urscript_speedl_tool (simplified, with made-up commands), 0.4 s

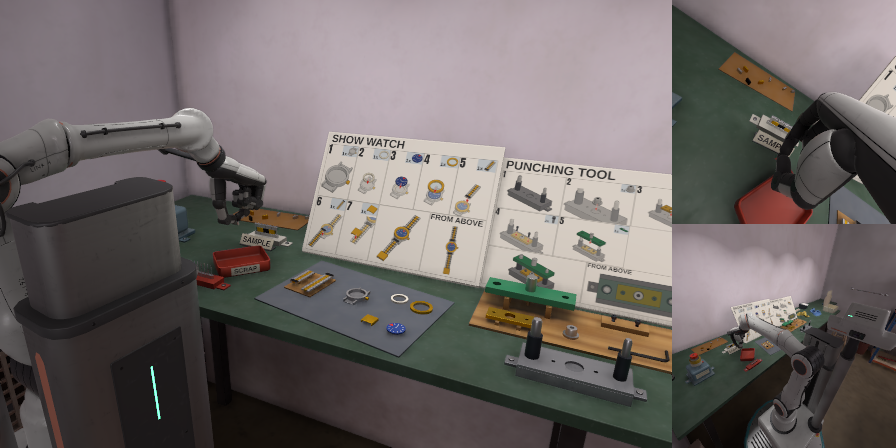R -247 450 1193, 1 100 2, 55 -2 84, 0, tips 24 55 154, 26 77 157, 9 64 89, -15 61 79, -31 59 72. Base. Camera 539, 0 35 93, 100 0 0

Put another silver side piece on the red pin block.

speedl(in_tool([-0.005, -0.226, 0.007, 0.00, 0.00, 0.00]), a=5)
rq_move(255)
set_thumb([0.000, 0.000, 0.000])
set_index([0.000, 0.000, 0.000])
set_middle([0.000, 0.000, 0.000])
set_ring([0.000, 0.000, 0.000])
set_little([0.000, 0.000, 0.000])
set_base([0.000, 0.000, 0.000])
